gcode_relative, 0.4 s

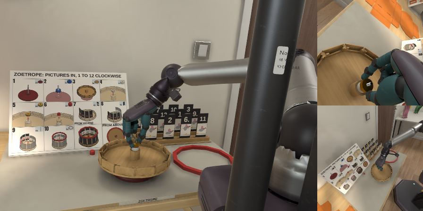R 418 319 115, -1 0 -100, -26 97 0, 4, tips 4 33 124, 26 59 126, 7 45 69, -10 42 62, -21 41 55. Base. Camera -407 314 460, 96 -7 -26, -5 -100 8

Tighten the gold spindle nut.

G91 G1 X0.0 Y0.0 Z0.0 A0.0 B0.0 C0.0 S10.4
M100 (thumb) -14.0 -15.2 2.0
M100 (index) 6.2 16.7 4.0
